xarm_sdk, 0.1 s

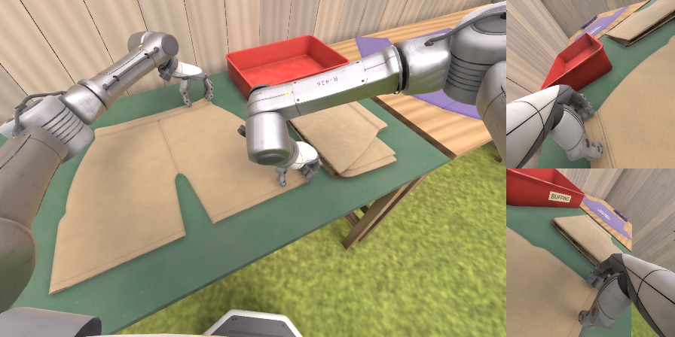R 519 -60 31, 0 0 -100, 66 -76 0, 53, tips 13 16 134, 25 86 135, 6 86 135, -11 86 131. L 818 269 31, 0 0 -100, -65 76 0, 54, tips 13 -16 134, 25 -86 135, 6 -86 135, -11 -86 131. Base. Head 6 52. Camera 132 9 540, 61 6 -79, 10 -100 0
right.set_servo_cartesian([519.0, -59.8, 30.8, 179.9, 0.1, 41.0])
right.set_gripper_position(437)
right.move_thumb(13.0, 16.3, 133.9)
right.move_index(24.9, 85.6, 135.3)
right.move_middle(6.4, 86.0, 135.4)
right.move_ring(-11.2, 86.2, 131.4)
left.set_servo_cartesian([817.9, 269.0, 31.1, -179.8, 0.1, -139.2])
left.set_gripper_position(439)
left.move_thumb(12.9, -16.0, 134.1)
left.move_index(24.6, -85.6, 135.2)
left.move_middle(6.4, -86.0, 135.4)
left.move_ring(-11.2, -86.3, 131.3)
base.move(0.0, 0.0, 0.0)
head.move(5.6, 51.6)

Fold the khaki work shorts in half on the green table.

right.set_servo_cartesian([519.1, -60.0, 28.1, 179.9, 0.1, 41.0])
right.move_thumb(13.1, 16.2, 133.9)
right.move_index(24.9, 85.4, 135.3)
right.move_middle(6.4, 85.4, 135.4)
right.move_ring(-11.3, 86.1, 131.3)
left.set_servo_cartesian([817.6, 268.8, 27.5, -179.8, 0.1, -139.2])
left.set_gripper_position(441)
left.move_thumb(13.0, -15.8, 134.1)
left.move_index(24.6, -85.7, 135.2)
left.move_middle(6.4, -85.4, 135.4)
left.move_ring(-11.2, -86.1, 131.3)
base.move(-0.1, 0.1, 0.0)
